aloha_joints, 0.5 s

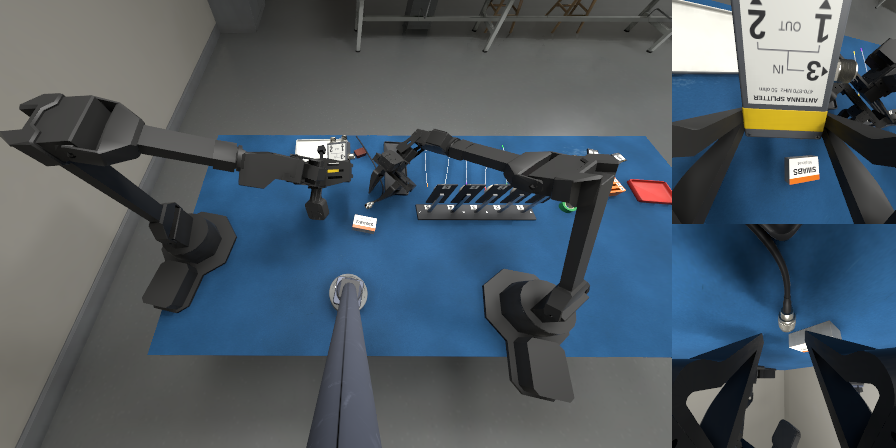R joints 44 38 79 45 74 -114, 313 -30 48, -51 45 -73, -63 -77 -3, 38. L joints 71 1 115 -48 40 -74, 295 86 149, 61 -32 -72, -7 -93 36, 60. Camera -99 12 647, 43 9 -90, 20 -98 0
[1.238, 0.023, 2.000, -0.842, 0.691, -1.289, 0.90, 0.771, 0.656, 1.372, 0.789, 1.294, -1.994, 0.58]

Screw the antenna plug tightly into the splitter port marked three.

[1.238, 0.023, 2.000, -0.842, 0.691, -1.289, 0.83, 0.793, 0.703, 1.404, 0.852, 1.246, -2.011, 0.58]
